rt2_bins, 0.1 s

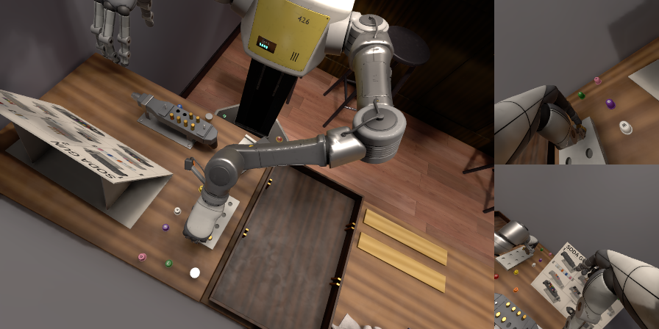R 514 -258 374, 0 0 -100, 100 0 0, 104, tips 9 -10 133, 25 112 135, 7 113 135, -11 113 131. L 757 -10 47, -1 0 -100, -100 0 1, 0, tips 17 -40 134, 18 -62 135, 7 -48 76, -11 -43 67. Base. Camera 882 40 766, -46 1 -89, -34 92 19

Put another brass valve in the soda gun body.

0 128 128 128 128 128 128 0 128 128 128 128 128 128 128 128 128 128 128 128 124 126 141 128 128 121 255 128 128 128 128 128 128 128 128 127 128 128 127 128 128 128
